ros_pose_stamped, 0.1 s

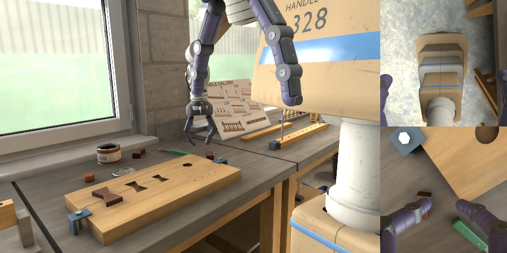R -21 -552 83, 0 0 -100, 89 -45 0, 30, tips 0 -24 146, 0 23 147. L 282 -27 316, 0 0 -100, 0 -100 0, 126, tips 0 75 146, 0 -74 147. Base. Camera 480 197 338, -51 -83 -22, -85 53 -4
right_pose: {position: {x: -0.0212, y: -0.5524, z: 0.0825}, orientation: {x: -0.852, y: -0.524, z: -0.003, w: 0.001}}
right_gripper: {position: 0.0302}
right_thumb: {thumb_x: 0.0000, thumb_y: -0.0237, thumb_z: 0.1457}
right_index: {index_x: 0.0000, index_y: 0.0230, index_z: 0.1468}
left_pose: {position: {x: 0.2823, y: -0.0265, z: 0.3156}, orientation: {x: -1.000, y: 0.000, z: 0.001, w: 0.001}}
left_gripper: {position: 0.1261}
left_thumb: {thumb_x: 0.0000, thumb_y: 0.0746, thumb_z: 0.1460}
left_index: {index_x: 0.0000, index_y: -0.0740, index_z: 0.1466}
base: {forward: 0.0000, left: 0.0000, turn_left: 0.000}

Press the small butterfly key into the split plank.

right_pose: {position: {x: -0.0601, y: -0.5660, z: 0.0831}, orientation: {x: -0.870, y: -0.494, z: 0.001, w: 0.000}}
right_gripper: {position: 0.0305}
right_thumb: {thumb_x: 0.0000, thumb_y: -0.0238, thumb_z: 0.1456}
right_index: {index_x: 0.0000, index_y: 0.0233, index_z: 0.1462}
left_pose: {position: {x: 0.2825, y: -0.0267, z: 0.3156}, orientation: {x: -1.000, y: 0.000, z: 0.001, w: 0.001}}
base: {forward: -0.0001, left: 0.0001, turn_left: 0.000}
